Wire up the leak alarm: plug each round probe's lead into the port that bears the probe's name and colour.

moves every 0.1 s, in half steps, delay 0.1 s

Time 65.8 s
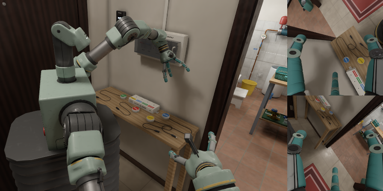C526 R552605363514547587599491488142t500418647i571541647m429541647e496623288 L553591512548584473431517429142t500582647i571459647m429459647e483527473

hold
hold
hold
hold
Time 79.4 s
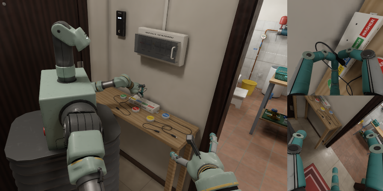C526 R553605362514547587599492488142t500418647i571541647m429541647e496623288 L512659579559559555540537416006t500516632i505496631m491494631e410642536

L587540520503488470500
L571540536502490474500
L548534536502492481500i497510495m502508496
L527524528
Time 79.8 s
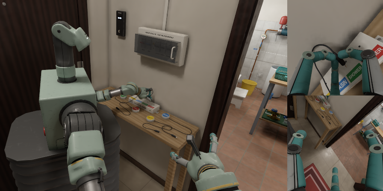C526 R554605362514546587599492488142t500418647i571541647m429541647e496623288 L526666584564549559551531420006t500516632i505496631m491494631e422651529

L512512517502498494500
hold
hold
hold
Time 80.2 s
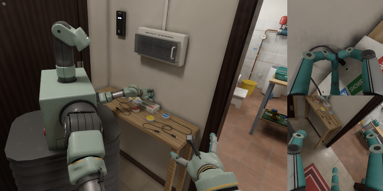C526 R553605362514546587599492488142t500418647i571541647m429541647e496623288 L528668586564547560553530421006t500516632i505496631m491495631e424651528

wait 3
L496498502
hold
hold
L498498503t500489492m501509496
hold
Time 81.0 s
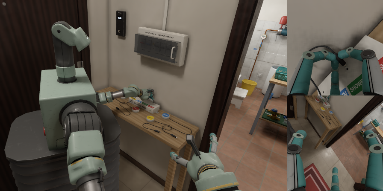C526 R553605362514546587599492488142t500418647i571541647m429541647e496623288 L528668586564547560553530421006t500516632i505496631m491495631e424651528

hold
hold
L492504501
L488510503
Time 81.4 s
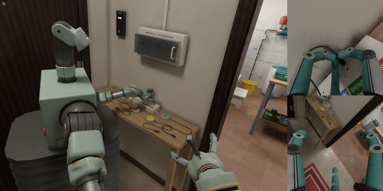C526 R553605362514546587599492488142t500418647i571541647m429541647e496623288 L528668586564547560553530420006t500516632i504496631m491495631e424651528

L488514503
L492510504
L495506504
L498504503
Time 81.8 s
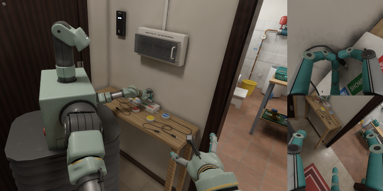C526 R553605362514546587599492488142t500418647i571541647m429541647e496623288 L527670587564547560553530421006t500516632i504496631m491495631e423652528

L498504503
L498504503
L496506505
L496506505
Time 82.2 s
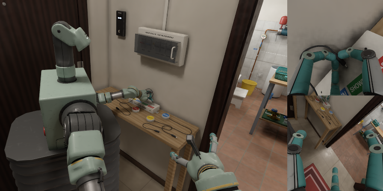C526 R553605362514546587599492488142t500418647i571541647m429541647e496623288 L526671587564547560553530421006t500516632i504496631m491495631e423652528

L496508505
L495508504
L490504497e492498504
L484500491
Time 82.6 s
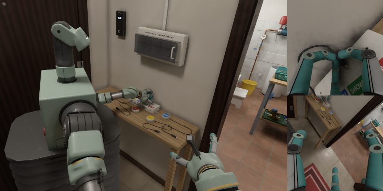C526 R553605362514546587599492488142t500418647i571541647m429541647e496623288 L527672588565547560553530421006t500516632i504496631m491495631e422652528

L480498487492498504500
L478500486485496506500
L480502487477494510500
L478506489473494512500
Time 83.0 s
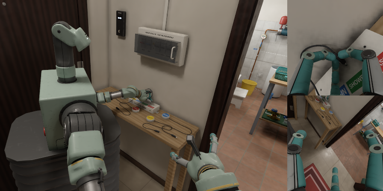C526 R554605362514546587599492488142t500418647i571541647m429541647e496623288 L525671586563550559554527420007t500517632i505496631m490495632e421651529

L480508490472492514500
L480512490471492516500t500488494i489506491m511506491
L482516494472492514500
L485518496475492514500
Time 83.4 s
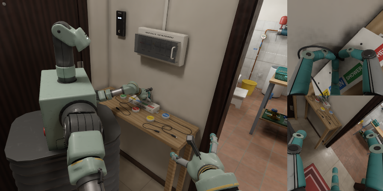C526 R553605362514546587599492488142t500418647i571541647m429541647e496623288 L522671585557563553556518419007t500517633i506496632m493494631e424648531

hold
hold
hold
L494508501498500503500
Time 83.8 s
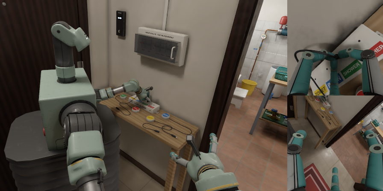C526 R553606362514546587599492488142t500418647i571541647m429541647e496623288 L521672584553569549557513419006t500517633i505495631m494493630e426647532

hold
hold
hold
hold
hold
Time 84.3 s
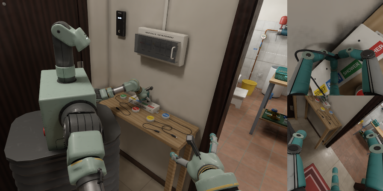C526 R553605362514546587599492488142t500418647i571541647m429541647e496623288 L521672584552570548557513419006t500517633i505495631m494493630e426647532

hold
L496510502494500505500t500483489i484511485m513511487
L496512502488500506500t500480486i481513480m517513483
L495516504485500506500t500479485i480513479m517513482
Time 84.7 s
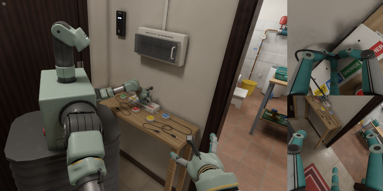C526 R553605362514546587599492488142t500418647i571541647m429541647e496623288 L521672584551572547557512419006t500516633i505495631m494493630e427646532

L495520504485500504500m517514482
L493524502492500504500
L493530500500500507500
L494534498503500512500
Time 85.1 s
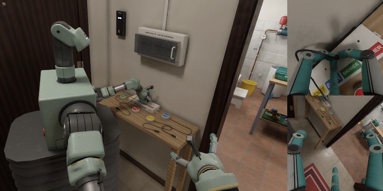C526 R553606362514546587599492488142t500418647i571541647m429541647e496623288 L521673584551575543557508418005t500516633i505495631m495492630e428645533

L496530499501500516500
L493532500496500512500
L492534501492502507500
L492534501492502504500
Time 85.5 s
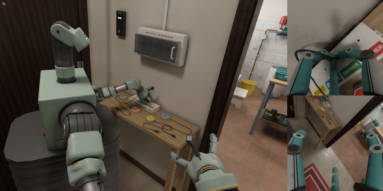C526 R553606361514546588599492488142t500418647i571541647m429541647e496623288 L521674584548577543557510418006t500515633i505495630m495492630e430645533

hold
hold
hold
L493524500t500477483i477515476m519516478
L496516499t500476481i475516472m521516475
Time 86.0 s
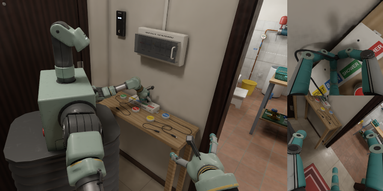C526 R553606361514546587599492488142t500418647i571541647m429541647e496623288 L521674584549577541557508418005t500515633i505495630m495492630e430644533

L497506500t500482486i482512481m515512483
L497498500t500495495i499502495m500503496
L497494500t500505500i512495502m488496502
L497492500t500507501i515493503m487495503
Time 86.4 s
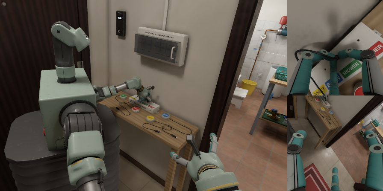C526 R554605362514547587599492488142t500418647i571541647m429541647e496623288 L521674584547579540556508418008t500516632i507494629m493492629e431644534

L496488499t500507501m487496504
L495484496m493499502
L492480494t500501500i502499501
L487472490t500501500i502499500m497500501
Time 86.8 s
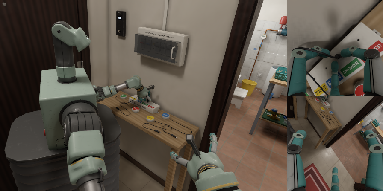C526 R553605362514546587599492488142t500418647i571541647m429541647e496623288 L521672584547579540556509418029t500523633i520489633m481489632e430644534

L478458483499502502500m498499500e482486514
L466444475501504506500
L448436466503514512500
L434436458503528522500
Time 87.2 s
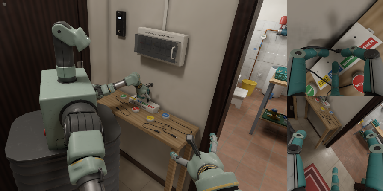C526 R553605362514546587599492488142t500418647i571541647m429541647e496623288 L516664580546580540554511416032t500524633i521488633m479488632e426641537

L418448453505544536500
L405464454505560546500
L395486456505572554500
L389502461502580554500
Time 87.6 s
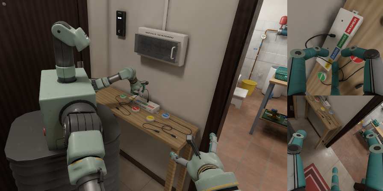C526 R553605362514546587599492488142t500418647i571541647m429541647e496623288 L501657572537588530523523405032t500524633i521488633m479488632e415631544

L384516468499584554500
L383526472496588552500e435452516
L384536475491590548500e441464508
L388542479486590545500e450474503
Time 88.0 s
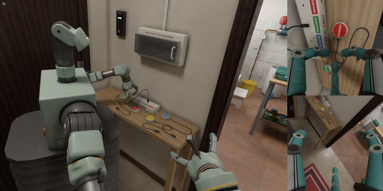C526 R553605362514546587599492488142t500418647i571541647m429541647e496623288 L482662567520597516467522408032t500524633i521488633m479488632e403623547

L403544482484582538500
L419544484486572532500
L441538488488554523500
L460530493491538516500
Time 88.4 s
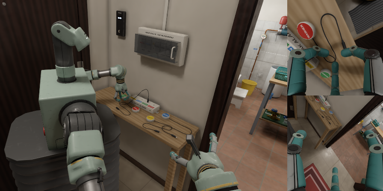C526 R553605362514546587599492488142t500418647i571541647m429541647e496623288 L467669564504600503429505430032t500524633i521488633m479488632e397620547

L478516496
hold
hold
hold
